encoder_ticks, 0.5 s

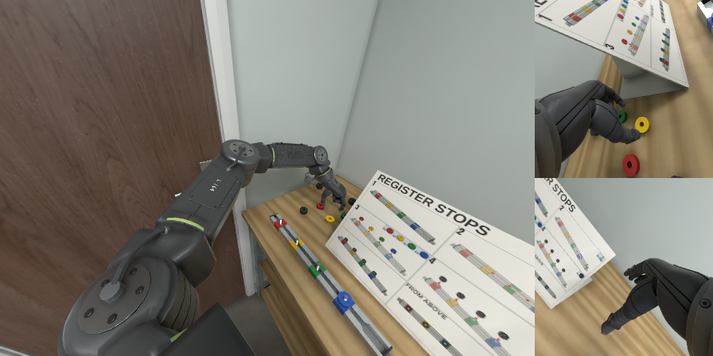R joints 154 75 -125 125 -89 79 -132, 436 -296 311, 0 0 -100, 100 0 0, 81, tips 13 -10 103, 18 89 104, 3 90 105, -11 90 102, -24 88 86. L joints 95 39 -113 57 141 -58 -70, 626 239 83, -1 0 -100, -33 94 0, 31, tips 13 -9 105, 13 -69 105, 5 -37 62, -9 -34 55, -18 -33 50. Torso joints 680. Base. Camera 116 62 548, 58 59 -57, 71 -70 0
3802,2897,621,3466,1030,2941,543,81,13,-10,103,18,89,104,3,90,105,-11,90,102,-24,88,86,3125,2494,758,2698,3649,1388,1249,31,13,-9,105,13,-69,105,5,-37,62,-9,-34,55,-18,-33,50,680,0,0,2048

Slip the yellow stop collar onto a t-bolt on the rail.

3801,2898,620,3466,1030,2941,543,81,13,-10,103,18,89,104,3,90,105,-11,90,102,-24,88,86,3058,2467,808,2640,3620,1395,1230,31,13,-9,105,13,-69,105,5,-36,62,-9,-34,55,-17,-33,49,681,0,0,2048
